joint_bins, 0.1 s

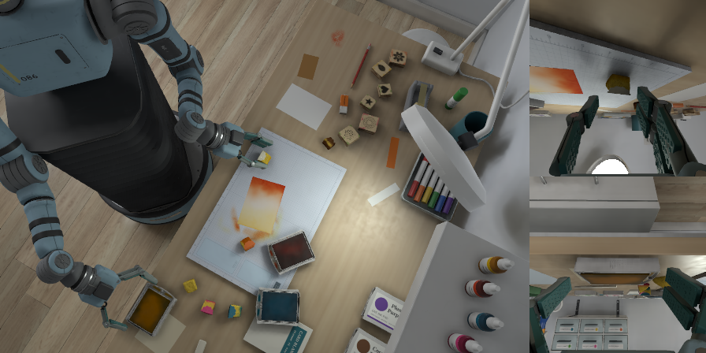R joints 37 -11 54 27 -55 -50, 599 1 29, 54 54 -64, -71 71 0, 120. L joints -11 13 127 -34 -96 62, 306 415 51, 29 71 -64, -92 39 1, 55. Torso joints 281. Camera 664 313 1087, -27 8 -96, 29 96 0

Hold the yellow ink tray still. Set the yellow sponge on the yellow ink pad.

131 128 119 129 133 126 255 128 130 125 130 130 131 116 128
